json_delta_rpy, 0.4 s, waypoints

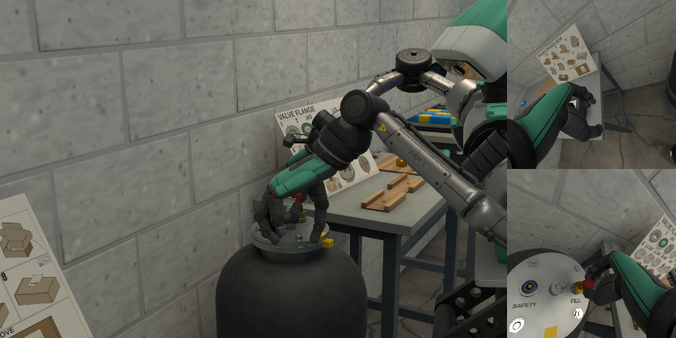R 506 -201 102, 0 0 -100, 77 -64 0, 16, tips 14 30 125, 24 59 125, 6 62 125, -10 43 56, -22 42 51. L 339 399 231, 0 -1 -100, -99 -17 1, 44, tips 15 -17 125, 24 -76 125, 6 -77 125, -10 -40 66, -22 -39 60. Base. Camera 92 1230 567, 34 -90 -26, -94 -34 -3

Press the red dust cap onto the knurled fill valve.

{"right": {"position": {"x": 0.1, "y": -0.1, "z": -4.2}, "rotation": {"roll": 0.1, "pitch": -0.1, "yaw": 0.1}, "grip": 0.01, "thumb": {"thumb_x": 1.0, "thumb_y": 10.8, "thumb_z": -3.0}, "index": {"index_x": -1.0, "index_y": -4.9, "index_z": -1.4}, "middle": {"middle_x": -0.3, "middle_y": -6.7, "middle_z": -2.9}, "ring": {"ring_x": -0.1, "ring_y": 0.3, "ring_z": -0.3}, "little": {"little_x": 0.4, "little_y": 0.0, "little_z": 0.1}}, "left": {"position": {"x": -0.2, "y": 0.0, "z": 0.1}, "thumb": {"thumb_x": 0.1, "thumb_y": -0.1, "thumb_z": 0.0}, "ring": {"ring_x": 0.0, "ring_y": 0.0, "ring_z": 0.1}, "little": {"little_x": 0.3, "little_y": 0.0, "little_z": -0.6}}, "base": {"forward": -0.1, "left": 0.0, "turn_left": 0.0}}
